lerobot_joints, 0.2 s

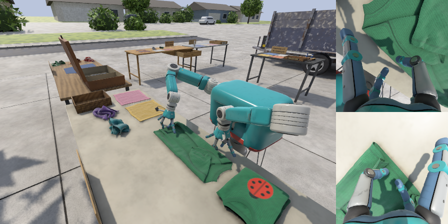R joints 103 72 -99 123 -98 62 68, 462 -240 25, 30 4 -95, -95 -12 -30, 24, tips 0 -19 123, 96 0 108, 0 19 123, -96 0 109. L joints 118 47 -96 132 -75 65 110, 303 98 47, 0 0 -100, 99 14 0, 26, tips 0 20 123, 92 0 112, 0 -20 123, -93 0 111. Torso joints 297. Base. Camera 862 562 640, -40 -78 -49, -89 46 -1
{"right_j1.pos": 103.5, "right_j2.pos": 72.2, "right_j3.pos": -98.7, "right_j4.pos": 123.4, "right_j5.pos": -98.4, "right_j6.pos": 62.1, "right_j7.pos": 68.2, "right_grip.pos": 19, "right_thumb_x.pos": 0.0, "right_thumb_y.pos": -18.8, "right_thumb_z.pos": 123.1, "right_index_x.pos": 96.4, "right_index_y.pos": 0.0, "right_index_z.pos": 108.1, "right_middle_x.pos": 0.0, "right_middle_y.pos": 18.6, "right_middle_z.pos": 123.0, "right_ring_x.pos": -96.2, "right_ring_y.pos": 0.0, "right_ring_z.pos": 108.6, "left_j1.pos": 118.2, "left_j2.pos": 47.4, "left_j3.pos": -95.8, "left_j4.pos": 131.7, "left_j5.pos": -75.0, "left_j6.pos": 64.8, "left_j7.pos": 109.6, "left_grip.pos": 21, "left_thumb_x.pos": 0.0, "left_thumb_y.pos": 20.2, "left_thumb_z.pos": 122.8, "left_index_x.pos": 92.0, "left_index_y.pos": 0.0, "left_index_z.pos": 112.2, "left_middle_x.pos": 0.0, "left_middle_y.pos": -19.6, "left_middle_z.pos": 123.0, "left_ring_x.pos": -93.3, "left_ring_y.pos": 0.0, "left_ring_z.pos": 111.1, "t1.pos": 296.7, "forward.pos": 0.0, "left.pos": 0.0, "turn_left.pos": 0.0}

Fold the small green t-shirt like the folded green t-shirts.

{"right_j1.pos": 104.3, "right_j2.pos": 70.4, "right_j3.pos": -98.9, "right_j4.pos": 119.2, "right_j5.pos": -88.1, "right_j6.pos": 65.3, "right_j7.pos": 61.7, "right_grip.pos": 19, "right_thumb_x.pos": 0.0, "right_thumb_y.pos": -18.7, "right_thumb_z.pos": 123.0, "right_index_x.pos": 96.8, "right_index_y.pos": 0.0, "right_index_z.pos": 108.3, "right_middle_x.pos": 0.0, "right_middle_y.pos": 18.8, "right_middle_z.pos": 123.2, "right_ring_x.pos": -96.3, "right_ring_y.pos": 0.0, "right_ring_z.pos": 108.8, "left_j1.pos": 118.2, "left_j2.pos": 47.5, "left_j3.pos": -95.8, "left_j4.pos": 131.7, "left_j5.pos": -74.9, "left_j6.pos": 64.8, "left_j7.pos": 109.5, "left_grip.pos": 21, "left_thumb_x.pos": 0.0, "left_thumb_y.pos": 20.1, "left_thumb_z.pos": 122.7, "left_index_x.pos": 96.0, "left_index_y.pos": 0.0, "left_index_z.pos": 108.3, "left_middle_x.pos": 0.0, "left_middle_y.pos": -19.5, "left_middle_z.pos": 123.0, "left_ring_x.pos": -96.5, "left_ring_y.pos": 0.0, "left_ring_z.pos": 108.1, "t1.pos": 296.1, "forward.pos": 0.0, "left.pos": 0.0, "turn_left.pos": 0.0}
